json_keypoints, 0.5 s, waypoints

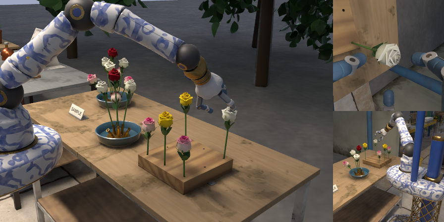R 636 -370 225, 70 2 -72, 59 -59 56, 73, tips 0 -44 146, 38 22 147, -38 23 146. Base. Camera -237 -1074 611, 62 70 -35, 75 -66 2
{"arm": {"points": [552.8, -372.3, 311.6, 609.1, -343.3, 199.6, 663.6, -397.6, 251.3], "thumb": [0.0, -44.1, 146.0], "index": [38.4, 22.2, 146.5], "middle": [-38.4, 22.7, 146.3]}, "base": [0.0, 0.0, 0.000]}

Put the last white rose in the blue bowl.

{"arm": {"points": [592.1, -371.8, 269.7, 649.7, -344.1, 159.0, 701.5, -395.7, 208.2], "thumb": [0.0, -42.1, 146.0], "index": [35.5, 20.7, 146.5], "middle": [-35.9, 20.7, 146.3]}, "base": [0.1, 0.1, 0.000]}
